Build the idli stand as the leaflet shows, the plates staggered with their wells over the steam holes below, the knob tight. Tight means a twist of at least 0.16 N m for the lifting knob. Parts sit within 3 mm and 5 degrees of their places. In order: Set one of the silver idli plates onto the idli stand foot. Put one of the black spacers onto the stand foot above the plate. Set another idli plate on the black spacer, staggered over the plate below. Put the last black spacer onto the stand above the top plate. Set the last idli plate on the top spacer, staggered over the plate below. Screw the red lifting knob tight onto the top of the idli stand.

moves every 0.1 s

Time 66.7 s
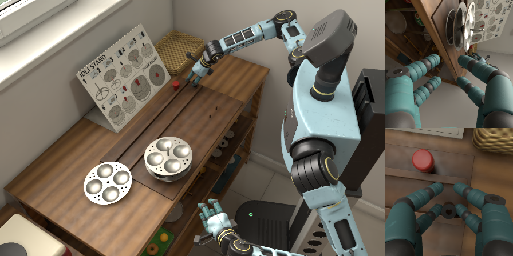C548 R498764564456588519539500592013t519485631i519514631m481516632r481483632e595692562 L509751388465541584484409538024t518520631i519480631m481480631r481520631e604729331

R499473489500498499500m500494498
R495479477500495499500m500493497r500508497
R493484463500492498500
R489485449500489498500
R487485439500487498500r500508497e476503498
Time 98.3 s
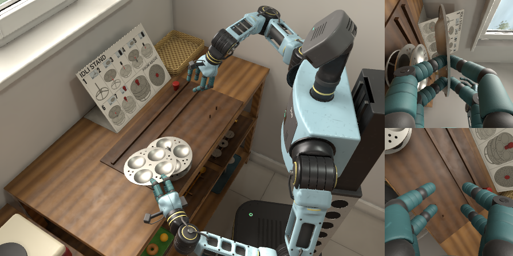C548 R502718504458590508457472586036t519474631i519526631m481526631r481474631e572684558 L470734408459502591499400501000t518504629i519491629m481491629r481504629e567744341

L526502560502504502500
L527510551502504501500
L525513542
L521513530
L516511521501502501500
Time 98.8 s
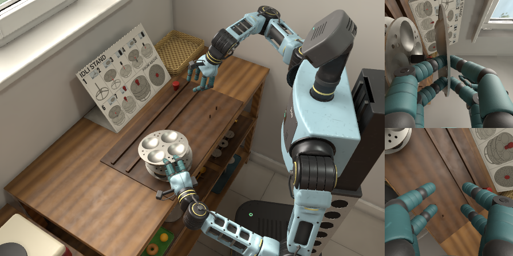C548 R502718505458590508457472586036t519474631i519526631m481526631r481474631e572684558 L480737427463499593500400499000t518504629i519491629m481491629r481504629e570747346

L510507512
hold
hold
L502500501
hold
hold
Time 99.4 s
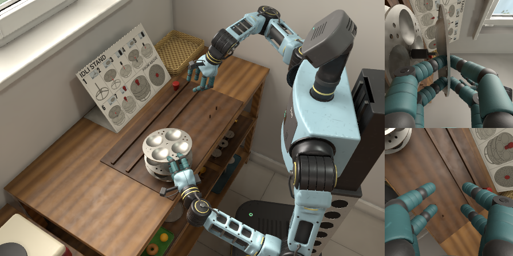C548 R502718504458590508457472586036t519474631i519526631m481526631r481474631e572685558 L482739431464499593501400499000t518504629i519491629m481491629r481504629e571748348

L501503500503500501500
L501507500506500502500i500527483m500530480r500469476
L501510500508500503500
L502512500508499503500
L502511500
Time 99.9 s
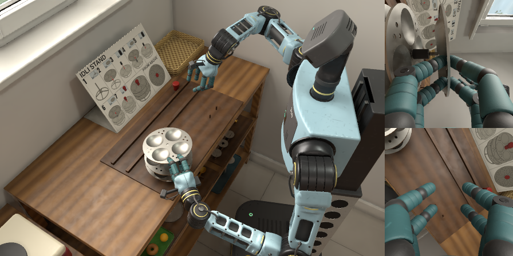C548 R502718505458590508457472586036t519474631i519526631m481526631r481474631e572684558 L482741431464492593503400493000t518504629i519491629m481491629r481504629e573750352

L501511500
L501511500500500500500
L501511500498500499500
L501510499497500499500
L501509499497500499500
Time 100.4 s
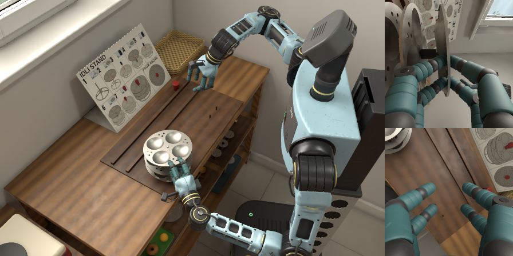C548 R502718504458590508457472586036t519474631i519526631m481526631r481474631e572684558 L482745431463491593503400492000t518504629i519491629m481491629r481504629e575751354

L501506499
hold
hold
L501500500
hold
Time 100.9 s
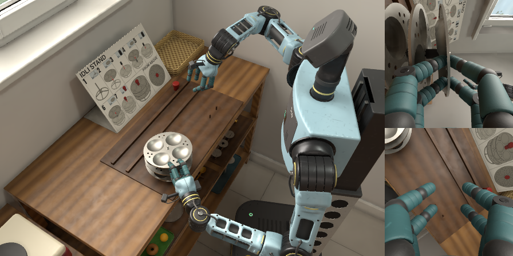C548 R502718504458590508457472586036t519474631i519526631m481526631r481474631e572684558 L482747431464493593502400494000t518504629i519491629m481491629r481504629e575751353

hold
R498503506500500497500t500496500i500504500m500504500r500496500 Lt500490495i500514493m500516492r500483490
R495508513499500494500 Lt500500501i500499500m500499500r500501500
R489515523499501490500 Lt500502500i500498500m500498500r500502500
R485522532498501487500e500502500 L501500500499500500500t500504500i500496500m500496500r500504500e499500501
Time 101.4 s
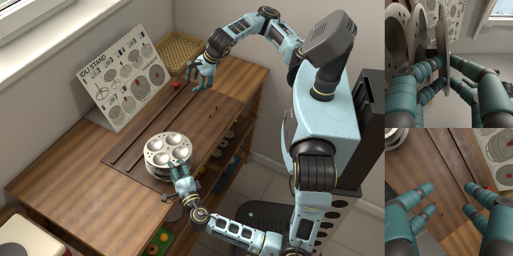C548 R501720507462592507456475586043t519471631i519529631m481529631r481471631e572685558 L482747431463493593502400494000t518505630i519489629m481489630r481506630e575751354

R480528541498502484500 L501500500497500499500t500512500i500490500m500491500r500512500
R478532548497502482500 L500499500494500498500t500514501i500487501m500489501r500514501
R477534552497502482500 L500499500489500496500t500510501i500490501r500511501
R477536554497503483500 L500499501485500494500t500505501i500498501
R477537555498503485500 L500499501482501492500i500502501m500500501
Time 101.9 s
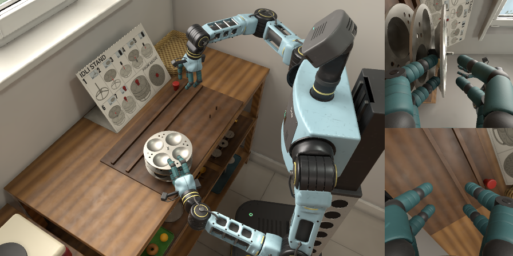C548 R493732525484599504454489588044t519470631i519530631m481530631r481470631e569687557 L482748431464503593499400503026t518519630i519477630m481478631r481519631e572749349

R477537555498504488500 L501499500480500492500
R478538555499504490500 L501499498482500492500m500502500
R479538554499504493500 L502500496484499494500
R481536552499503495500 L504499490489500495500
R482534549499503497500 L507499484492500497500
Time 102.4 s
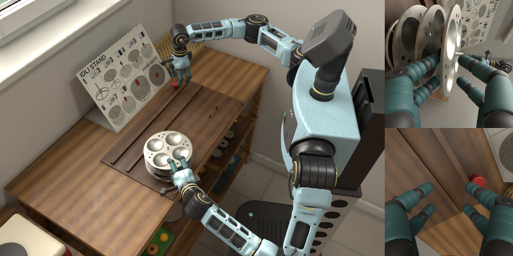C548 R485747546499600500457499590044t519470631i519530631m481530631r481470631e562691553 L482748431465527589490404525024t518520631i519480631m481480631r481520631e565742338

R485529543500503499500 L510498478
R487525536 L512496474496500499500
R491519528501502501500 L513490471495500498500
R493514520 L513483471493500497500
R496508512 L511481474493501497500
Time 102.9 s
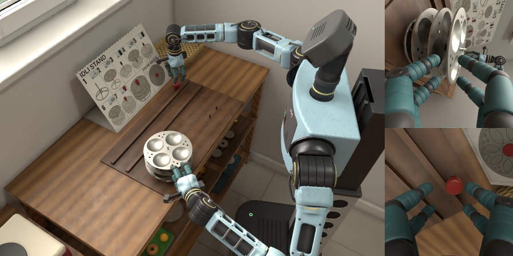C548 R480756560500600499460501592044t519470631i519530631m481530631r481470631e555694548 L486746421465535587487406532024t518520631i519480631m481480631r481520631e568736330

L509483480493501497500
L506489487
hold
L502497497
hold
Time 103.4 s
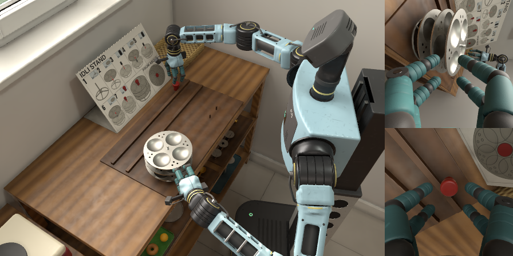C548 R479757561500600500460500592044t519470631i519530631m481530631r481470631e554695548 L488742416467541585485409538024t518520631i519480631m481480631r481520631e569730325

hold
hold
R501505499
R500512499
R500518499
R500521500
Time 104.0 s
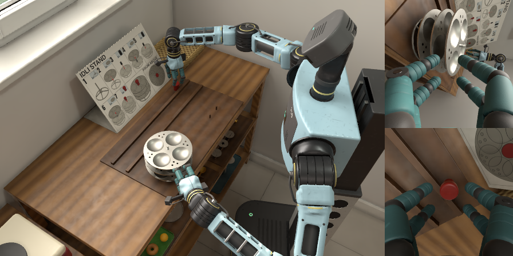C548 R479760561500600500460500592044t519470631i519530631m481530631r481470631e554696547 L488742416467541585485409538024t518520631i519480631m481480631r481520631e569730325

R500520500
R501518500
R501515499500501500500
R501512500
R501509499
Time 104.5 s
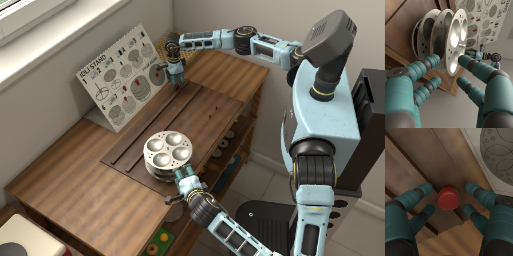C548 R479768561500600500461500592044t519470631i519530631m481530631r481470631e553699545 L488742416467541585485409538024t518520631i519480631m481480631r481520631e569730325

R501505499500500500500
hold
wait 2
Rt500506500i500495500m500494500r500506500
hold
Ri500495500
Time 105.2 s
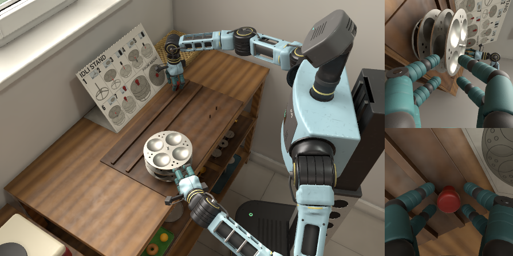C548 R479769561500600500461500592037t519474631i519527631m481526631r481474631e552699545 L488742416467541585485409538024t518520631i519480631m481480631r481520631e569730325

Rt500506500i500494500m500494500r500506500
Rt500506500i500494500m500494500r500506500
Rt500506500i500494500m500494500r500506500
Rt500506500i500494500m500494500r500506500
Rt500506500i500494500m500494500r500506500
